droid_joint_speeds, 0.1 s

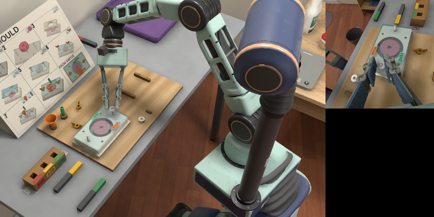R joints -2 34 8 89 31 87 45, 428 211 96, -49 51 -70, 72 69 0, 19. Torso joints 235. Base. Camera -338 754 1124, 46 -47 -75, -71 -71 1

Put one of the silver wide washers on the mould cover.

[0.00, 0.02, 0.00, 0.02, 0.00, -0.04, -0.03, 0.91, 0.000, 0.000, 0.000, 0.00]
